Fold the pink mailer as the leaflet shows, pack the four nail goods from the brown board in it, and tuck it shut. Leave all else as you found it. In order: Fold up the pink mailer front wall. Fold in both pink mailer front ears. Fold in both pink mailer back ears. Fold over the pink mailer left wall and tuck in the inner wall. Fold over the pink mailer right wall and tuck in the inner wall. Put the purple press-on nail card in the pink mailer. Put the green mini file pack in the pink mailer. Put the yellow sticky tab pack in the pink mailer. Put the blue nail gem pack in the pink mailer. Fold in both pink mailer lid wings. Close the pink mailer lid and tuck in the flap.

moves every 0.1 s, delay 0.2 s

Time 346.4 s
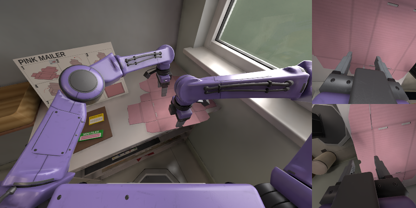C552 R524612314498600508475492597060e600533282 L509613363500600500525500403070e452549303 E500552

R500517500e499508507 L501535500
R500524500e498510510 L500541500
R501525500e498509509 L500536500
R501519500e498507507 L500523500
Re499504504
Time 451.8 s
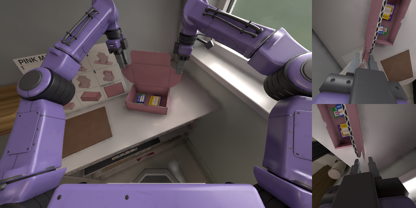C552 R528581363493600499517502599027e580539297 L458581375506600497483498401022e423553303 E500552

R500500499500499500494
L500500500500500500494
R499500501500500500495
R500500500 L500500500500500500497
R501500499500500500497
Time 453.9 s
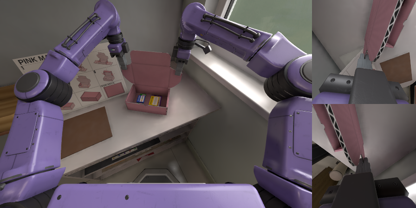C552 R527582363493600500524502597002e581539297 L458582374506600497491498400002e421553303 E500552

R490499487500546499500 L505499485500454501500e483488490
R488499488500548499500 L507499485500453501500e487486490
R487500489500548499500 L509500485500452501500e490485490
R485500489503548499500 L510500484502452499500e487485488
R484502488506548500500 L511501483505452498500e483485485
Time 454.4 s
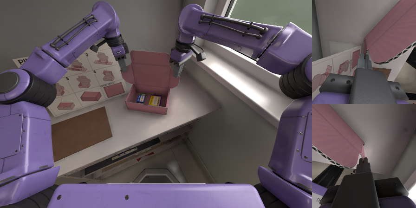C552 R524582358495600504572501569002e581532292 L459582369506600502546499411002e413550299 E500552

R483503487509547500500 L512503482508453497500e480485483
R483504486512546501500 L512504482510455495500e479486482
R483506485515541502500 L511506481513459493500e476489480
R485509484519535502500 L509508480517465492500e471494477
R488512482523525501500 L505512479521474491500
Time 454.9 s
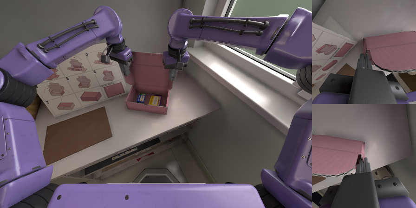C552 R518583353500599513599498511002e576522285 L463583363504599513590502457002e407544293 E500552

R491514481526516500500e487473463 L501514478524484491500
R494517479528508497500e486475463 L498518478526493493500
R497520480529502496500e485480468 L497520479528498494500
R499522481528498494500e486486475 L496522481527502496500
R500521483525496494500e486492484 L496521483525504498500
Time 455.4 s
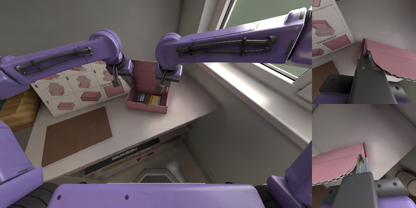C552 R514587347508590542597503477002e570512272 L465587355506590543599498490002e393544283 E500552

R500515488517497495500e490496492 L497515488517503499500
Re493498497
hold
hold
hold
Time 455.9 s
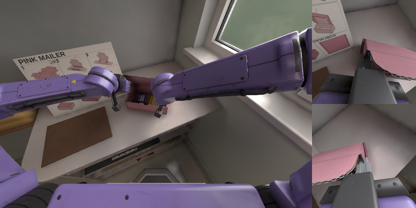C552 R513594341512572568598502481002e566508265 L464594349511572569599498486002e382552275 E500552

hold
R501500500500498498490e504502504 L500500499500500500490
R502500502500497497514e507504507
R502500502500497497500
hold
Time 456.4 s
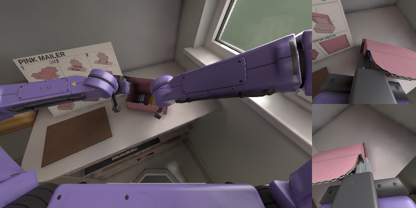C552 R513594341512572568598501482007e566508265 L464594349511572569599498486002e382552275 E500552

hold
R501497498499499499500
R502486488493493495500e528506505
R506473478486487491500e548512507
R512467477481480488500e558518509
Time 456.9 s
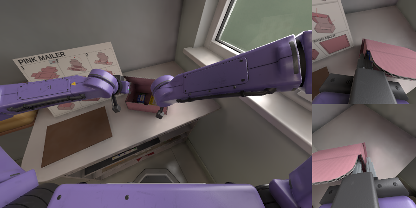C552 R514594341512572568599498485016e567509267 L464594349511572569599498486002e382552275 E500552

R517467483478476487507e553520508
R516468490478473486500e541519508
R512468495480470485507e528516508
R505465497483468485500e516512509
R499463499486467485508e506509510
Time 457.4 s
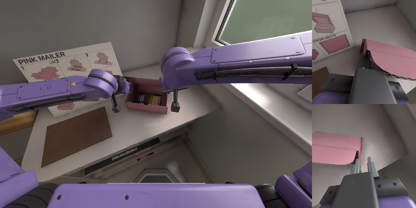C552 R519581334508587549596480519030e588516270 L464594349511572569599498486002e382552275 E500552

R494461501487466486500
R490462503489466486509
R480466509490465486500
R469472516492465486512
R455480525494467487500e452507531
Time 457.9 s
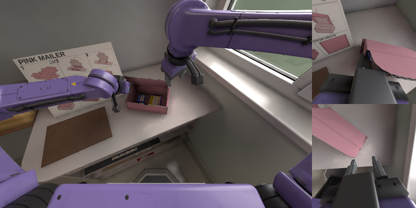C552 R517567334506593538575471559047e589518273 L464594349511572569599498486002e382552275 E500552

R445486531496468488514e442511534
R438491535498469489500e434517534
R437495536499471490514e431520529
R448507531499476492500e443522524
R463518524500483494504e460521519 L500500501500501500500
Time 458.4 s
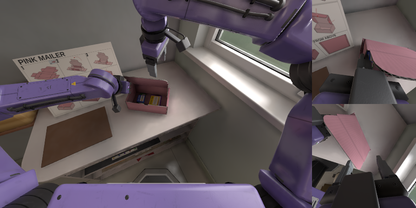C552 R499560345506594533536467587086e570521284 L464594349511572569599498486002e382552275 E500552

R479519515500490497500 L500500502500503502500
R490513508501495499500 L500500504500505503514
L499500504501504503500
L499500503
hold
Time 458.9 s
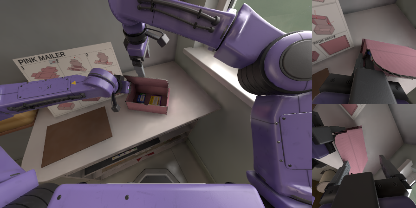C552 R487564352506594533516466593091e554528291 L464594350512572568599500483016e382552275 E500552

R500502499 L499500499499501500500
R499507493501500500500 L497503489495502502500
R498513485502500500500 L494506477491502504500
R496521479 L493510469489502505500
R496525476 L492511468488502505500
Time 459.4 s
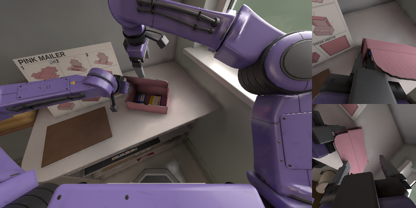C552 R487565351506594534516466593091e555528292 L463595349512574567598502480016e381552275 E500552

R496526478502500500500 L485508480487509506500e491507489
R497522482 L478506493485519507506e488512487
R498514489502500499500 L472503504484527508500e488516489
L471501510484531508511
L476501512486532508500
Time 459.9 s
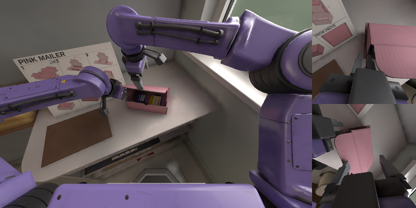C552 R485573344506593536516463592091e559526291 L457598341512585552595506468022e378553271 E500552

R500502500 L483502512489534508509
L492503513491535508500
L499504513493535508509
L505504513494535507500
L508505513495535507510e517501525
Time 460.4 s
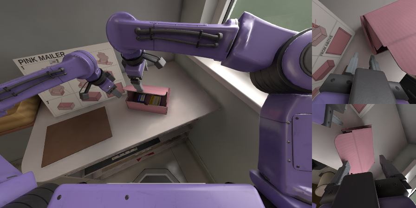C552 R485575343507593537516463591091e559526290 L450599345520594528570506429045e378556271 E500552

L509506513496536507500
L509506513496536507510
L509506513496536507500
L510506514496536507520
L510506514496536507500e527503527
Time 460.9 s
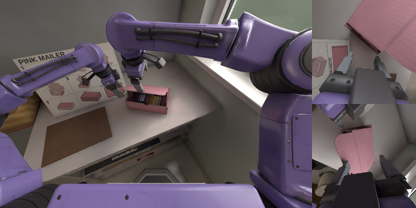C552 R485575343507593537516463591091e559526290 L452601350520597511528505404065e384556281 E500552

L509505513496534506500
L506504509497524504500
hold
L501500502500505501500
hold
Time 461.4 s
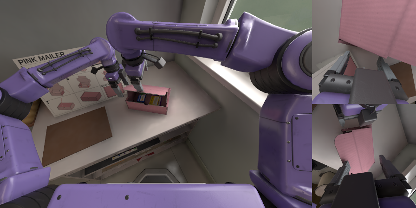C552 R485575343507593537516463591091e559526290 L456603355515599498485500401085e394557290 E500552

L500500500
hold
L502501500
L508505500500501501500
L514509500500502501500
L514512500
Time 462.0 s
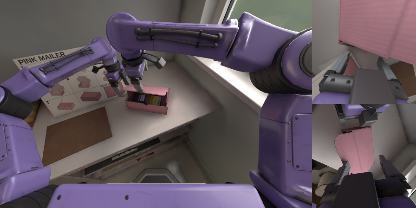C552 R485575343507593537516463591091e559526290 L456603355514599498483500402085e395557291 E500552

L510514501
L504515500
L502516500
L500513500
hold
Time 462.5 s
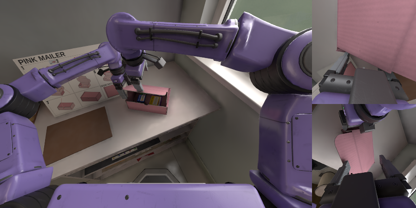C552 R485575343507593537516462591091e559526291 L460608356514599498481500402085e398558294 E500552

hold
hold
R500509497500501500500
R499519493501502500500e503502501
R498530488503502500500e504502501
R498537485505501499500e503502502
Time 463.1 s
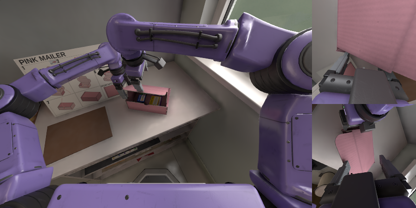C552 R485575343507593537516462591091e559526291 L460608356514599497481500402085e398558294 E500552

R497543485506500499500e500503502
R497548486506500498500e497504503
R498549489506500499500e494506505
R498548493505500499500e492507506
R499544499505500499500e491508506
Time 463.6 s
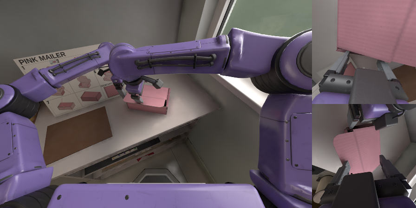C552 R484589337508590543517456588091e559527292 L460608356514599497481500402085e398558294 E500552

R500541504505500498500e490509507
R502533510506500498500
R503525514506499498500
R503518516
R503512517
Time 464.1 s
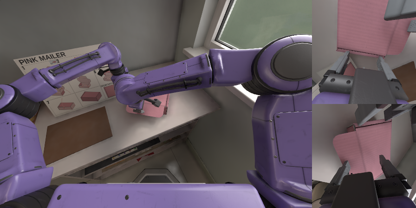C552 R484605336509586550517449584090e556530294 L460608356514599497481500402085e398558294 E500552

R503507516
R504505517
R504503517
R504501517
R504498516503501500500
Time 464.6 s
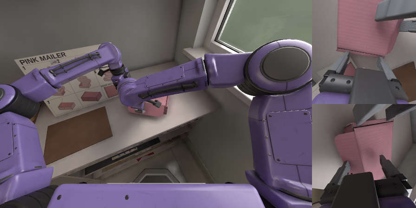C552 R484609340509585551516448584092e555532296 L460608357514599498482501402085e398558295 E500552

R503496516502501500500
R503496515
hold
hold
hold
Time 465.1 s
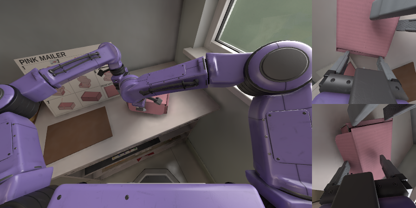C552 R485608342509586550515449585092e556533296 L460608356514599498483500401084e398558294 E500552

hold
R501497508502500500500
R501496509502499500500
R502493510501499500500
R502492510500499500500
R502490510499500500500e505503502
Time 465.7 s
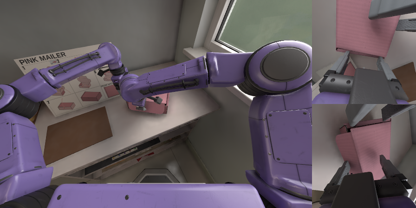C552 R485608343509586551515448584092e557532296 L460608356514599498483500401084e398558294 E500552

R502489510498500500500e505503502
R502486511497500500500
R502483512496500501500
R503480513495500501500
R503478514494500501500
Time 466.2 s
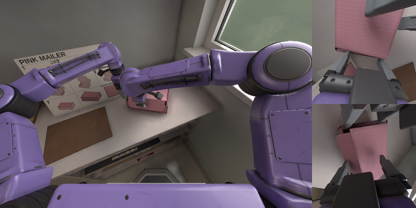C552 R485604344508587548515451586092e558533297 L460608356514599498483500401084e398558294 E500552

R503477514494500501500
R503478515494500501488
R503484516495500501500
R503491516495500501500
hold
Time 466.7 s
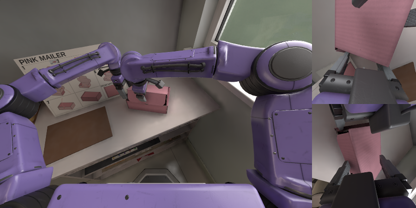C552 R486595348507591540515459590081e560533297 L460608356514599498483500401084e398558294 E500552

R502499509
hold
R501500505500500500500
hold
hold
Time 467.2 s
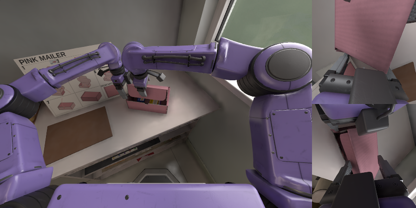C552 R486594351506593537515463592080e559534297 L460608356514599498483500401084e398558294 E500552

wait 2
R501509504499500500500e501506504
R501518504498500500497e501510506
R500525501496500501500e501513508
R500526497494500501496e501512507
R499523495491500501500e501512507
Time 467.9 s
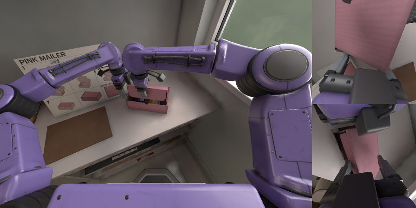C552 R486595351506593535516464592077e559535298 L460608356514599498483500401084e398558294 E500552

R499519494489500502500
R499515493487500502500
R499512491485500502505
R499510491484500503500
R499510491481500503513
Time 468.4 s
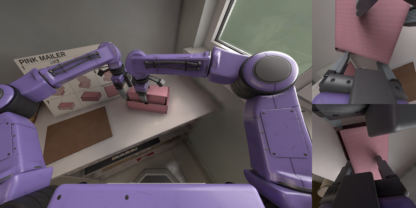C552 R486603348504597524516475596074e560540301 L460608356514599498483500401084e398558294 E500552

R499510491479500504500
R498510493478500504500
R499509495482500503500
hold
hold
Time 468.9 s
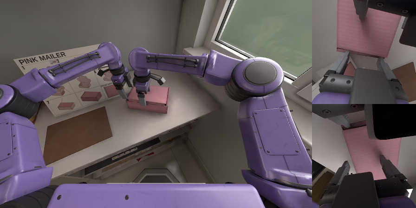C552 R486606344500600502517499599093e558545303 L460608356514599498483500401084e398558294 E500552

hold
hold
hold
R502485497e502497499 L500497500
R506467495e505488495 L498481501
R519455491e518480491 L491467502
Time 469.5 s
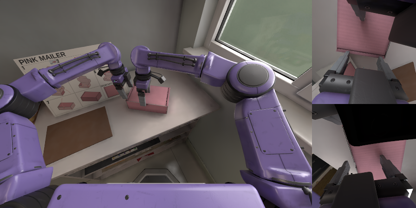C552 R485607344499600494517506598093e557546304 L460608356514599498483500401084e397558294 E500552

R532453485e532474487 L483456502
R542458478e543475485 L475455503
R544464477e545477483 L472460504
R533475484e534485487 L478472504
R520486491
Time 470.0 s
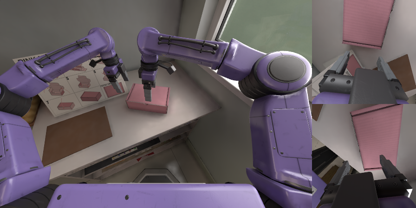C552 R495591338498600492517508598092e566539300 L455595356513599498481500402085e397553292 E500552

R508495496
hold
hold
hold
L500500500
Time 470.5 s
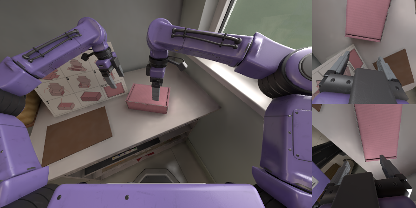C552 R502587335498600491517509598092e574536296 L450590357513599498481500402085e397551290 E500552

hold
hold
hold
hold
hold
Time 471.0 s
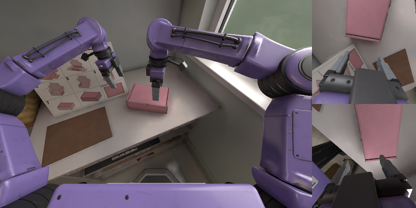C552 R502587335498600491517509598092e574536296 L450590357513599498481500402085e397551290 E500552

hold
hold
hold
hold
hold
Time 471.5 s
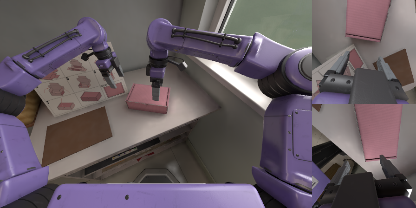C552 R502587335498600491517509598092e574536296 L450590357513599498481500402085e397551290 E500552

done
